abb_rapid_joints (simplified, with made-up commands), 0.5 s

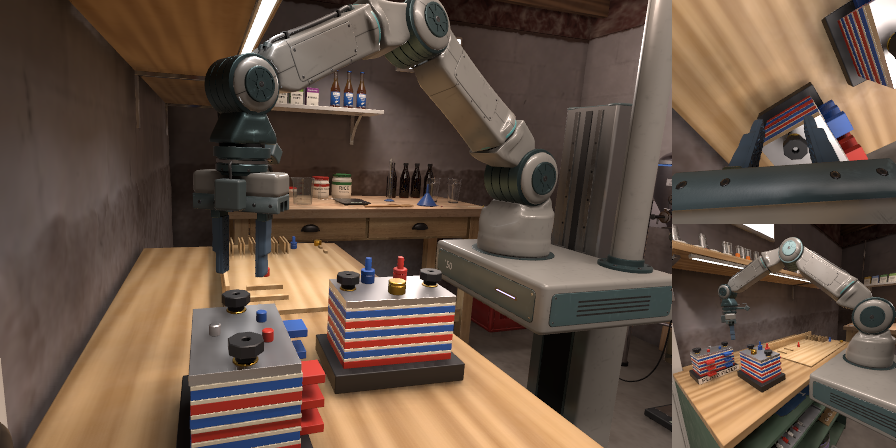R joints -9 46 18 74 -15 63 146, 644 208 1029, 0 0 -100, -89 45 0, 43. Torso joints 591. Base. Camera 680 757 1180, -28 -95 -17, -96 27 4
MoveAbsJ [-9.1,45.8,18.2,73.8,-14.7,62.6,145.7], v10, fine, tool0;
g_MoveTo 42.6;
Set_torso [590.7];
Set_base [0.0,0.0,0.0];

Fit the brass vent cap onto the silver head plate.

MoveAbsJ [6.9,37.0,19.6,92.6,-14.8,52.6,129.4], v300, fine, tool0;
